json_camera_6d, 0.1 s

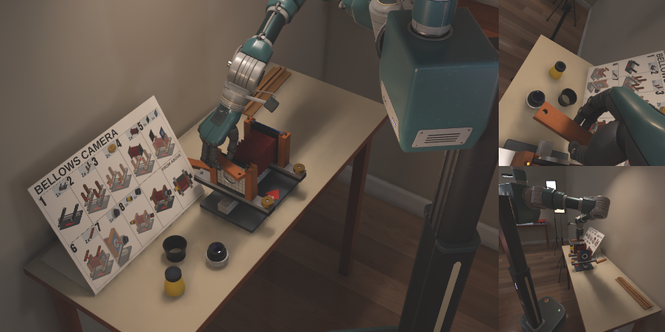R -61 -15 1616, 6 70 71, -74 51 -44, 22, tips 16 30 123, 23 67 125, 6 67 124, -10 42 56, -22 42 51. Base. Camera 1293, 0 -74 -67
{"arm": {"position": [-0.061, -0.015, 1.616], "rotation": [0.673, 0.496, -0.549, -0.737, 0.512, -0.441], "gripper": 0.022, "thumb": [0.016, 0.030, 0.123], "index": [0.023, 0.067, 0.125], "middle": [0.006, 0.067, 0.124], "ring": [-0.010, 0.042, 0.056], "little": [-0.022, 0.042, 0.051]}, "base": [0.000, 0.000, 0.000]}

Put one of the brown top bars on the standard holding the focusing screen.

{"arm": {"position": [-0.044, -0.049, 1.636], "rotation": [0.809, 0.392, -0.438, -0.585, 0.610, -0.534], "gripper": 0.007, "thumb": [0.017, 0.041, 0.120], "index": [0.023, 0.062, 0.124], "middle": [0.006, 0.061, 0.123], "ring": [-0.010, 0.041, 0.057], "little": [-0.021, 0.041, 0.051]}, "base": [0.000, 0.000, 0.000]}
